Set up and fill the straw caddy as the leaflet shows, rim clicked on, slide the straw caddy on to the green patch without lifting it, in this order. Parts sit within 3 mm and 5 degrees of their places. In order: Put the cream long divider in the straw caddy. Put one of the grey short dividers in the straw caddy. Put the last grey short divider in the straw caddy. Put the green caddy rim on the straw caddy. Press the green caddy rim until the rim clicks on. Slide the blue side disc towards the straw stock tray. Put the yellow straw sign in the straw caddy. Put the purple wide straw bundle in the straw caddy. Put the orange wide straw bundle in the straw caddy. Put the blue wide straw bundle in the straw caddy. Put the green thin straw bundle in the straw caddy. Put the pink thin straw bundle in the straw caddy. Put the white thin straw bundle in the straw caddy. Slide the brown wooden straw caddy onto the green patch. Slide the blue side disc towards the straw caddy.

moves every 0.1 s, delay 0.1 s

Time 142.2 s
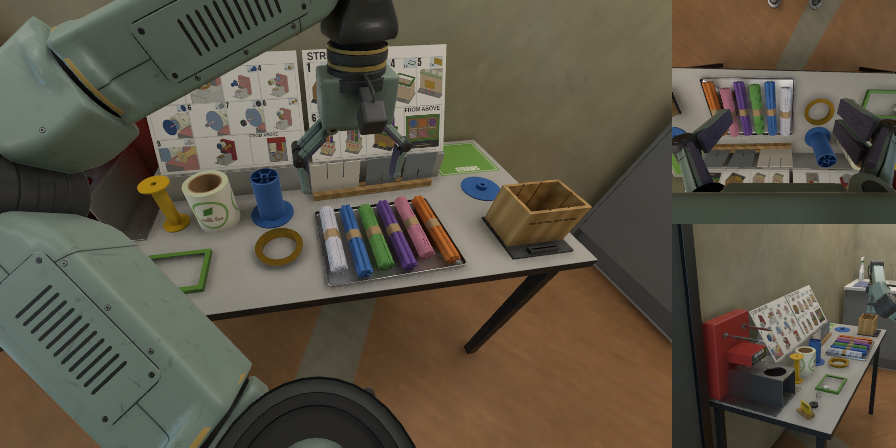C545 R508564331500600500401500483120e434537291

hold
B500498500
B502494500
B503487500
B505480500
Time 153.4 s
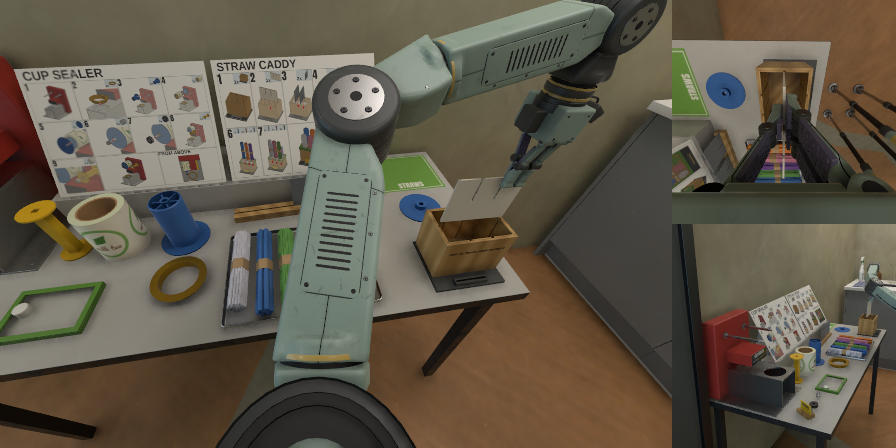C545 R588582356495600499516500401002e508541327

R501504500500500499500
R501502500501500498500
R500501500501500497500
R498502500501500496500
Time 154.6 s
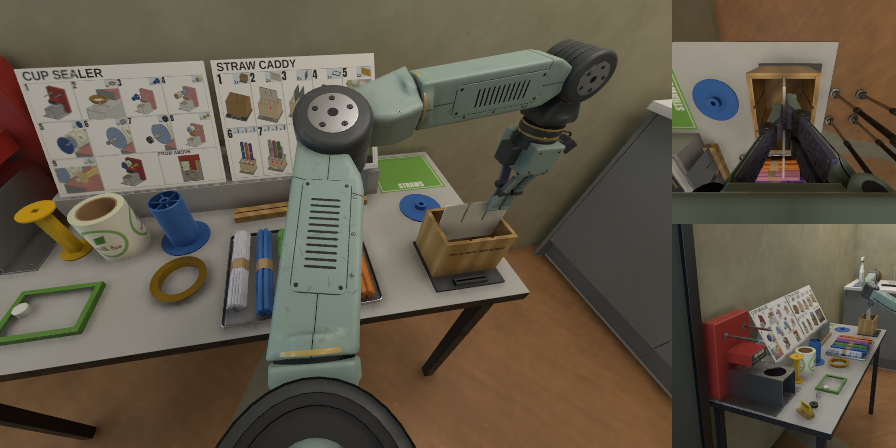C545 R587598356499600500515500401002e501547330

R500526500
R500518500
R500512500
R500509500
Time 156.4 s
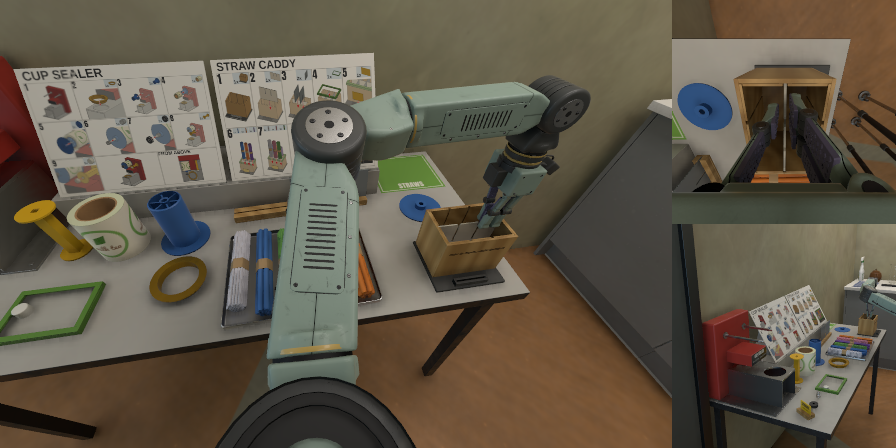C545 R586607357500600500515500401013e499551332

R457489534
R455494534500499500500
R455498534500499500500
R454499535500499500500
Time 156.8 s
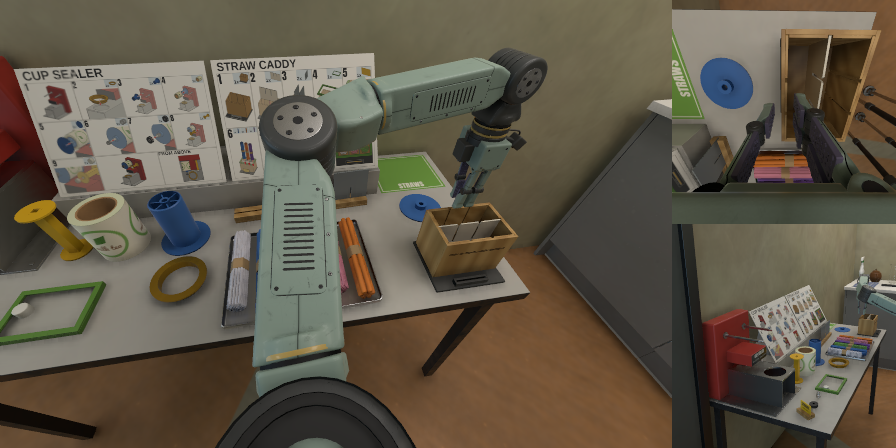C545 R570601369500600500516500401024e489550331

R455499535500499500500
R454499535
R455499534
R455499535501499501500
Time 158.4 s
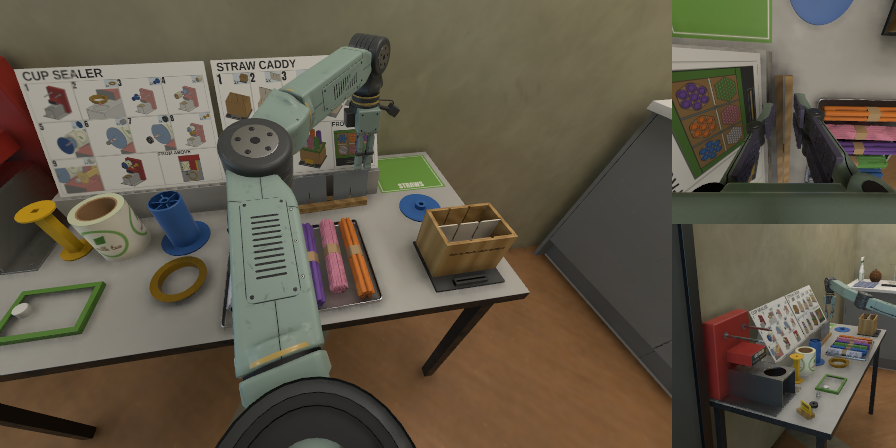C545 R519603408500600500521500402024e475557330

R500519500
R500516500501501501500
R499509500
R500503500500500500500
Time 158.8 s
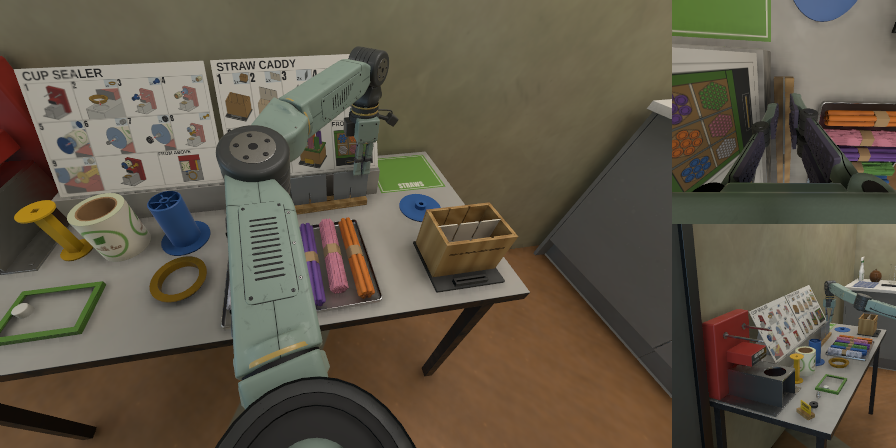C545 R519610408500600500520500402014e474560331

hold
R501501500500500500486
R500500500
hold
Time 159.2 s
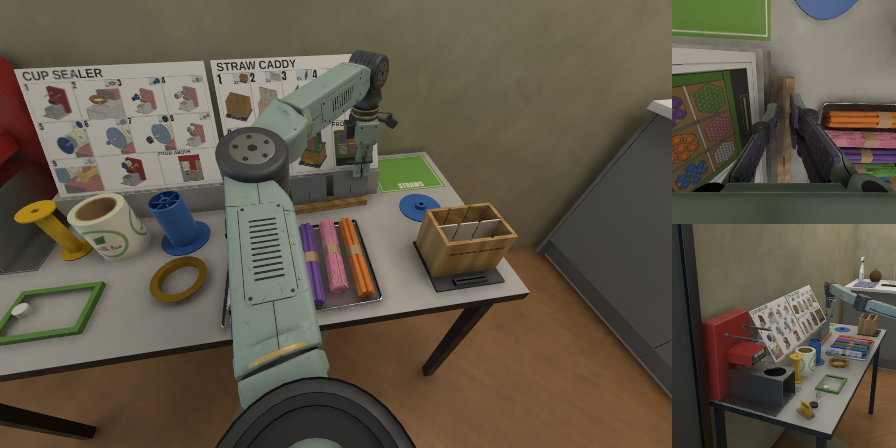C545 R519611408499600500520500402014e473560331

hold
hold
hold
hold
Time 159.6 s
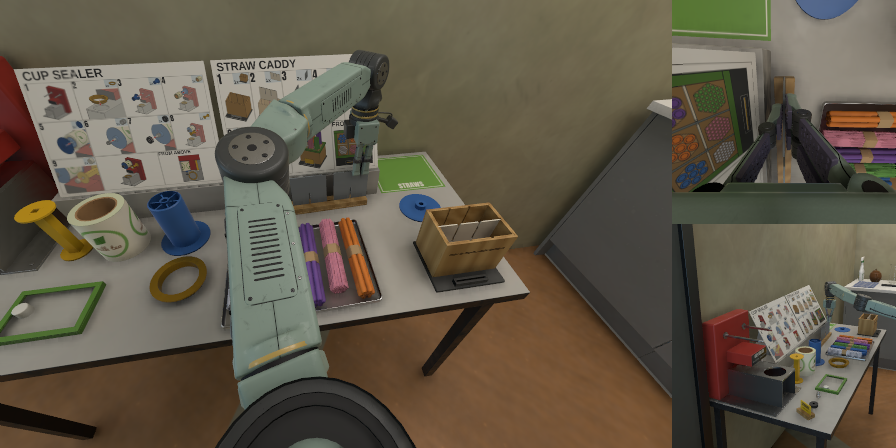C545 R519611408499600500520500402002e473560331

hold
hold
hold
R500488499
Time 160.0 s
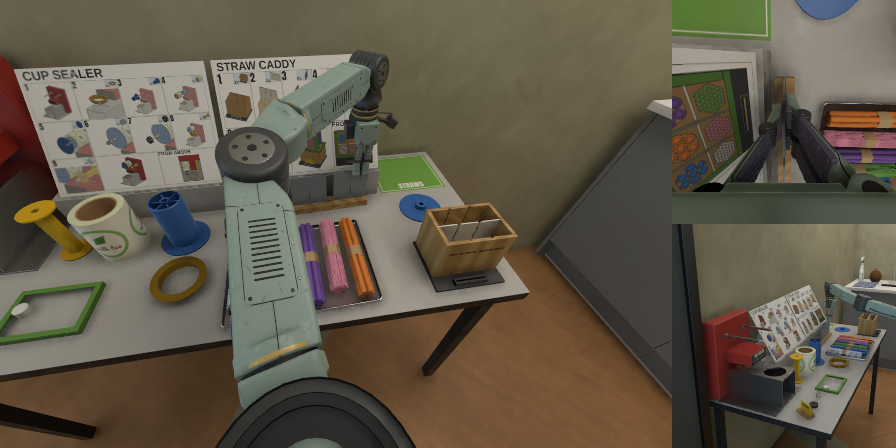C545 R519611408499600500520500402002e473560331

R501475498500501500500
R508464490500506500500
R514461480500511500500
R519464471500516501500
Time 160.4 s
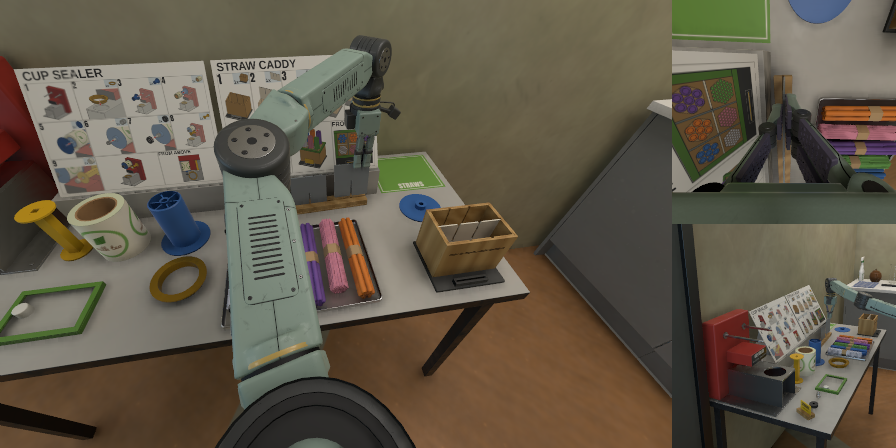C545 R520602406500600500517500401002e474556330

R521470467500518501500
R524474466500519501500
R523476467500519501500
R523478467500519500500
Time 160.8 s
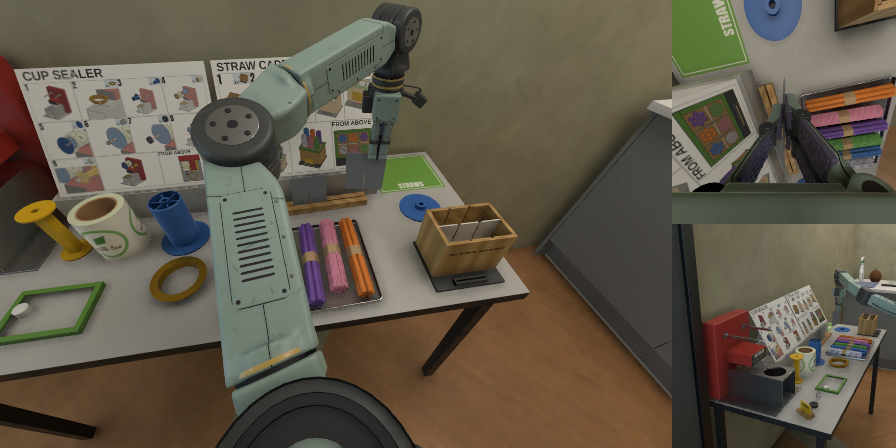C545 R529589394498600502493502400002e472548326

R523480468499519500500
R522484471499519501500
R522487474500519501500
R521490475500519501500
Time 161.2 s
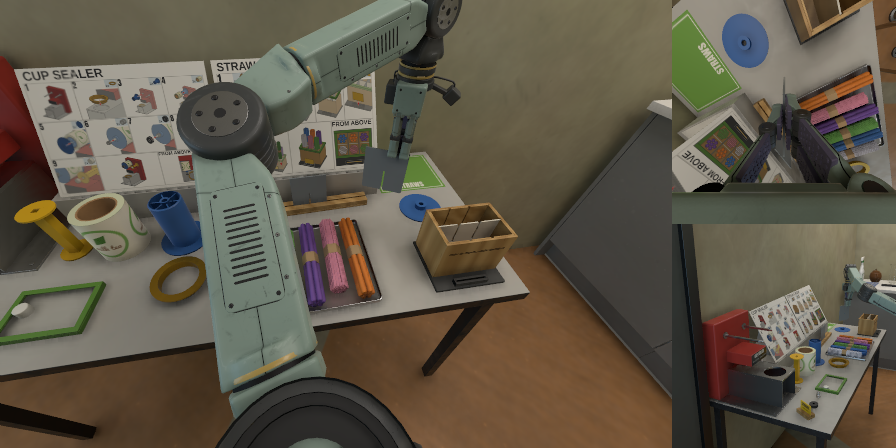C545 R538581381498600503465502406002e472544324

R521492476500519501500
R522494477500519501500
R522495479500519500500
R520496480500518500500
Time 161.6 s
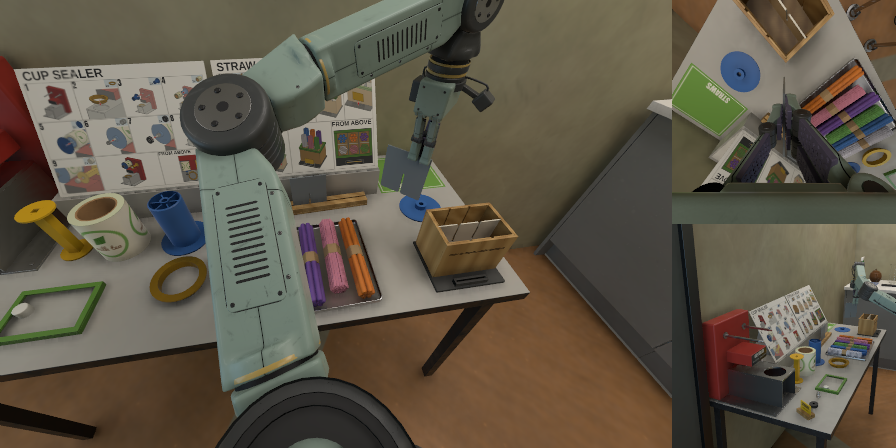C545 R547577370497600504441502419002e474542324

R521497479500519501500
R521497480500519501500
R521496480500519501500
R521496480500519500500
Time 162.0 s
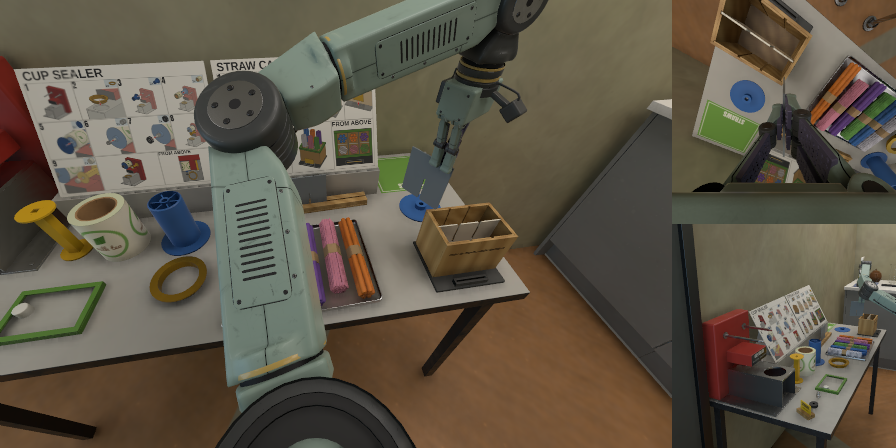C545 R556576362498600505421501438002e478541325

R521497479500519500500
R521497479500519501500
R520498480500518501500
R519501481500517500500
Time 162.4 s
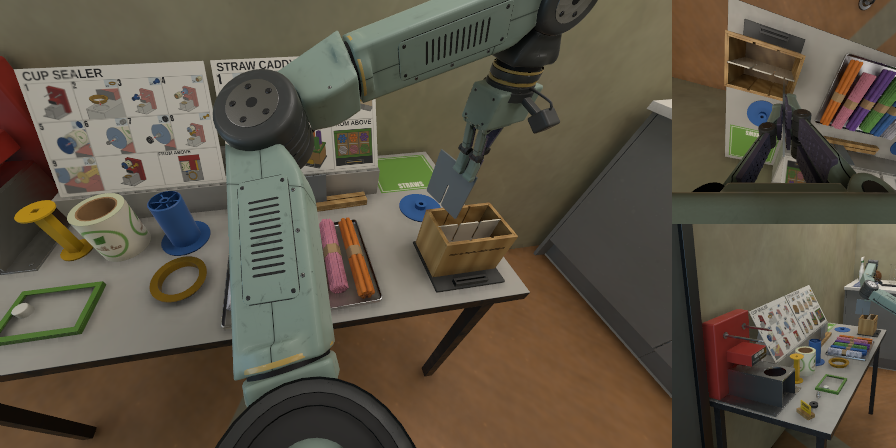C545 R564574353498600506408501461002e483541326

R516505485500514500500
R511511489500510500500
R507514493500507500500
R503511497
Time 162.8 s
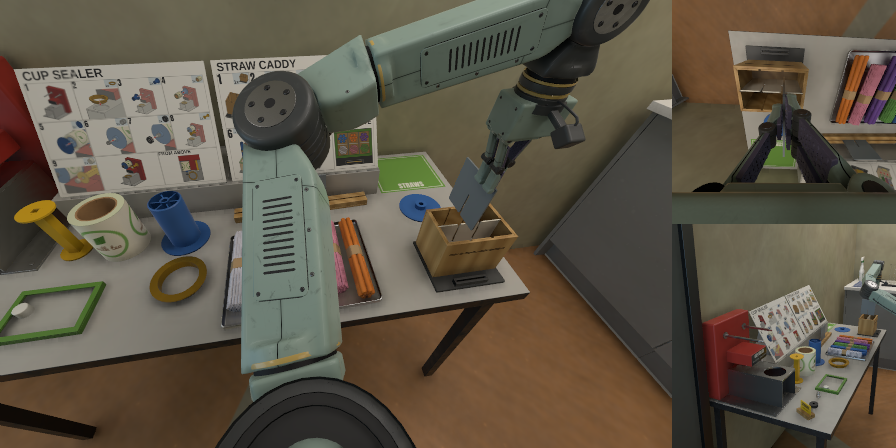C545 R571576347499600507402500481002e487543327

hold
hold
hold
R500502500
R500505500501500501500
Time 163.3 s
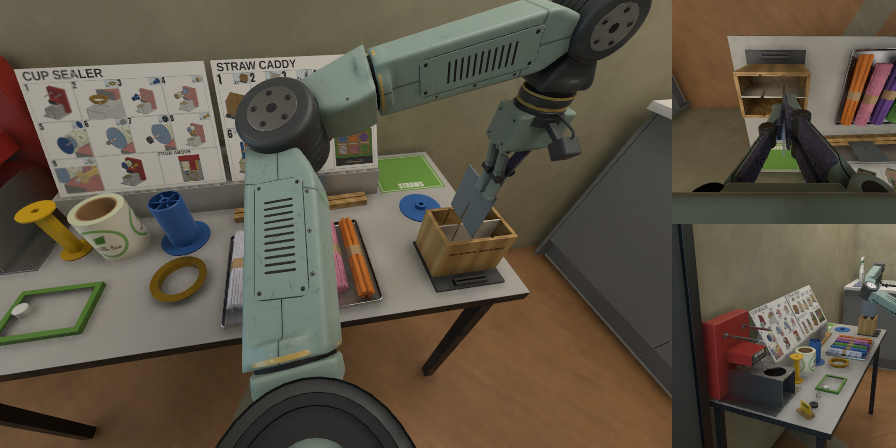C545 R572579346499600507401500484002e487544328

R500507499
R501506499500500500500
R500504499
R500502500498500499500
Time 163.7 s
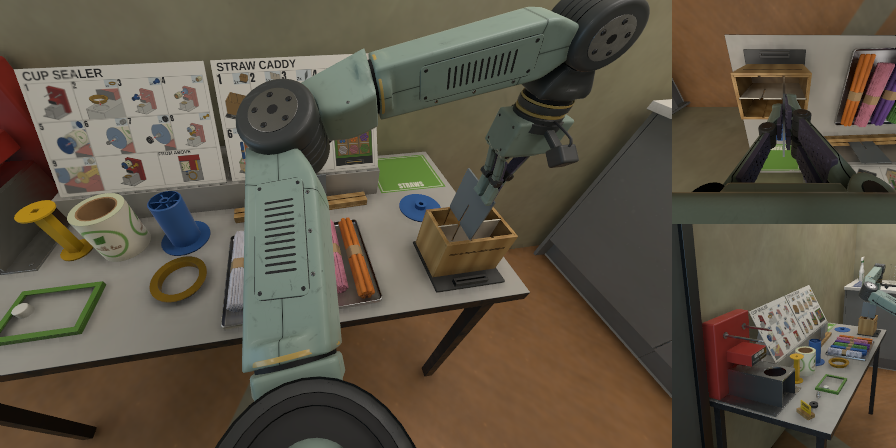C545 R572581346499600507401500484002e487545328

R500501501496500499500
R500501503495500499500
R500504503496500500500
R500509502497500500500
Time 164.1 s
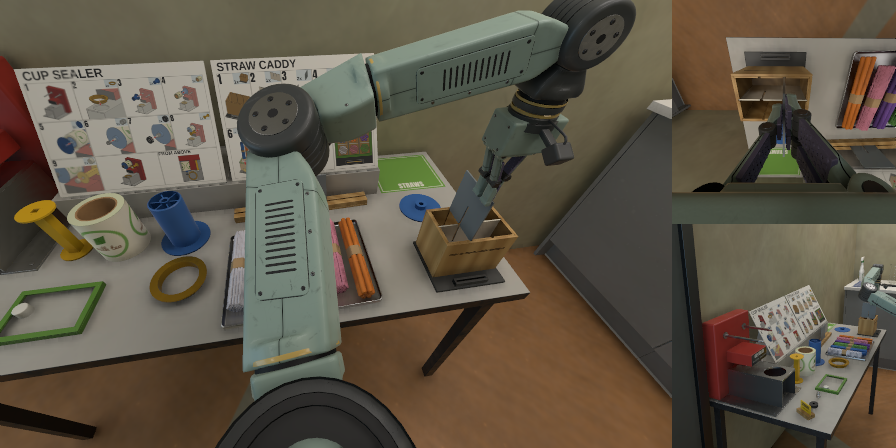C545 R572582347500600503401500484002e487546329

R500518501
R499526501
R499531500
R500533500
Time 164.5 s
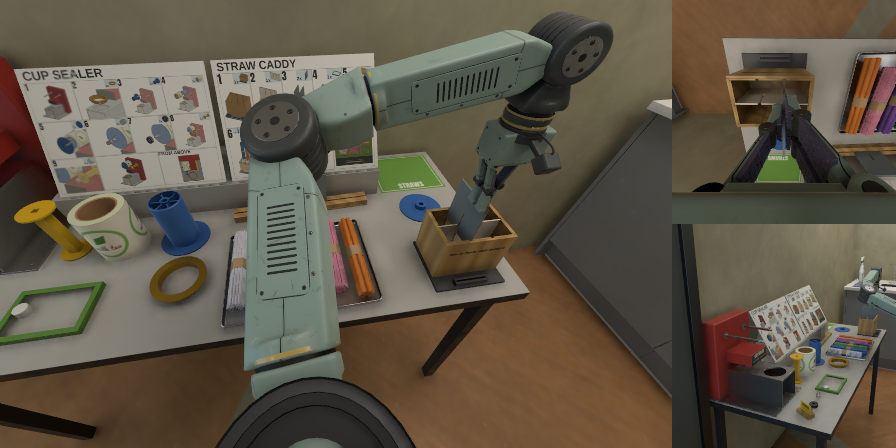C545 R572589347499600501401500484002e486550330

R500534501
R500532501
R500526501
R500518500
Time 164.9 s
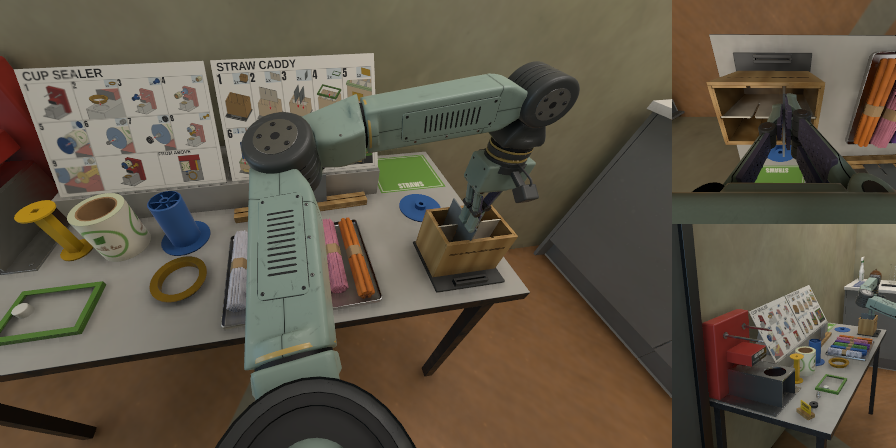C545 R572603348500600501401500484002e484557332

R500513500
R500510500
R500505500
hold
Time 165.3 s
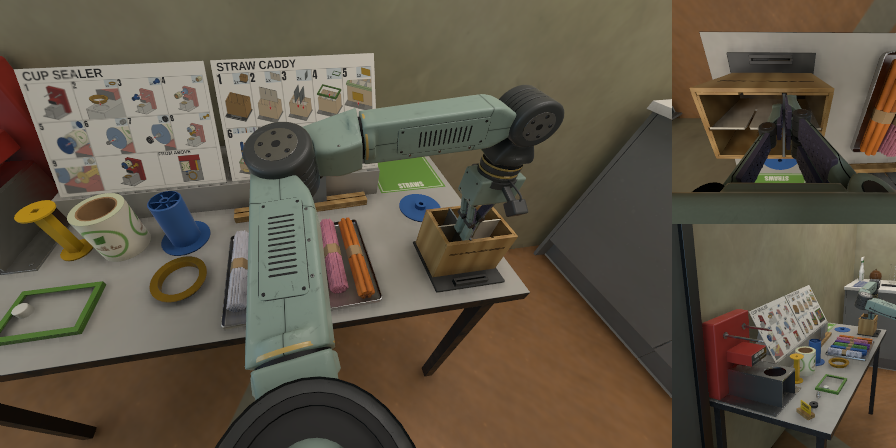C545 R572609348500600501401500484002e483560333

hold
R500500500500500500510
R500500500500500500507
hold
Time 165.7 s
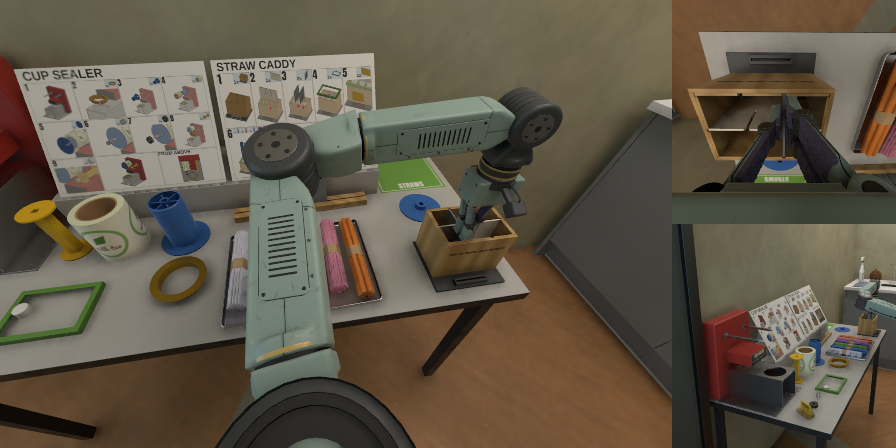C545 R572609348500600501401500484007e483560333

hold
hold
hold
R499487501500499500500
R495476503500497500511
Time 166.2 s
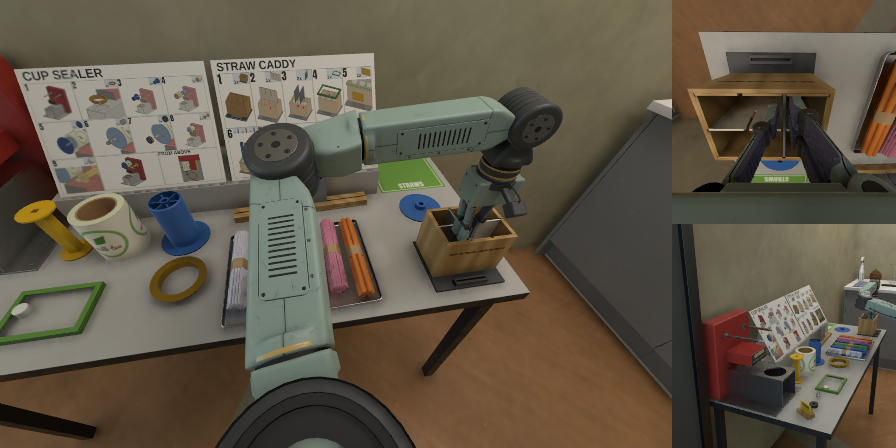C545 R572609348500600500401500484013e483560333

R484474510500491500500
R471483518500485500500
R464490523500481500500
R464496524500480500500
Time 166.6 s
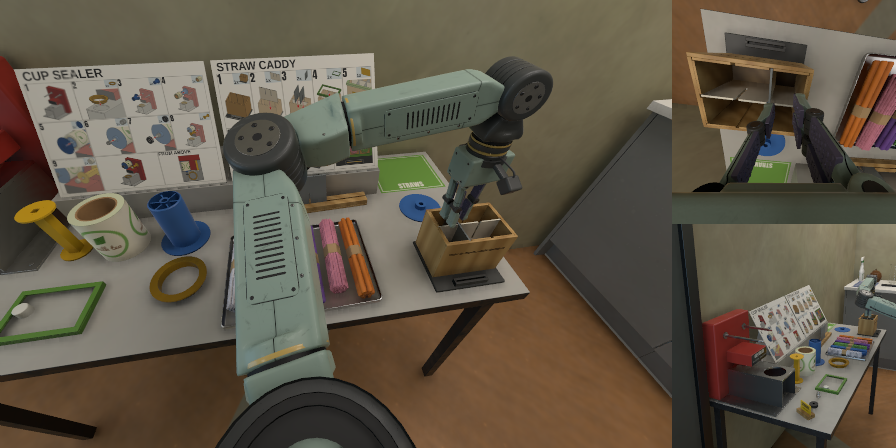C545 R563600353500600501405500469024e479555331

R464499524500480500500
R464501524500480500500
R464501523500481500500
R464500524500481500500
